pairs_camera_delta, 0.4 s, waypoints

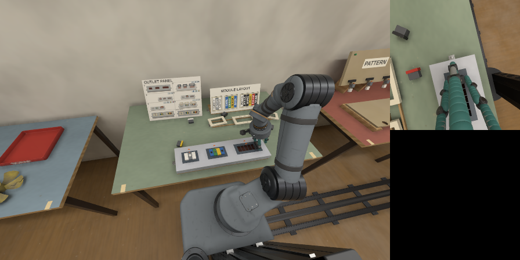R 403 82 805, 38 53 76, 60 49 -64, 52. Base. Camera 761, 0 -63 -78

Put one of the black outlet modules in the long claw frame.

position x=+0 y=+3 z=+4 rotation rx=+0.1 ry=-0.1 rz=+0.0 grip=-5
